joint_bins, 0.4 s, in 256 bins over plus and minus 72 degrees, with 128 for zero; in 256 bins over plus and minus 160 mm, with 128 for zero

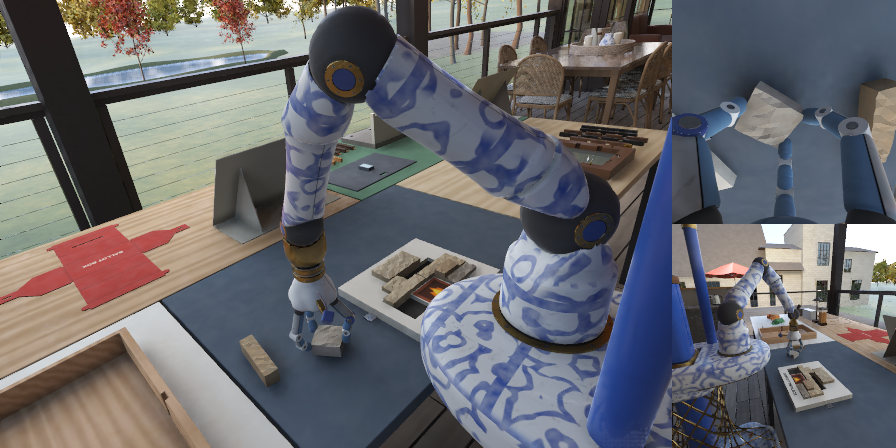R joints -50 45 -32 119 50 29 -55, 423 154 36, 1 0 -100, 82 57 1, 58, tips 0 -54 146, 25 17 146, -23 15 146. Torso joints 583. Base. Camera -72 534 600, 65 -61 -46, -71 -69 -10

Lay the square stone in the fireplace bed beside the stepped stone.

154 107 154 151 142 95 85 78 128 128 128 128 128 128 127 128 128 128 128 128 128
